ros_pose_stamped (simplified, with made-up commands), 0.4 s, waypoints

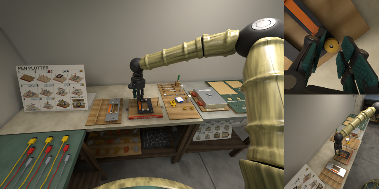R 717 -7 61, 0 0 -100, 83 56 0, 30. Base. Head -3 39. Camera 136 -5 550, 78 -4 -63, -5 -100 0
pose: {position: {x: 0.7171, y: -0.0072, z: 0.0615}, orientation: {x: -0.471, y: -0.882, z: 0.001, w: 0.000}}
gripper: {position: 0.0298}
base: {forward: 0.0000, left: 0.0000, turn_left: 0.000}
head: {pan: -0.050, tilt: 0.679}

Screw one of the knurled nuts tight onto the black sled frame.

pose: {position: {x: 0.7163, y: -0.0073, z: 0.0614}, orientation: {x: -0.470, y: -0.883, z: 0.001, w: 0.000}}
gripper: {position: 0.0000}
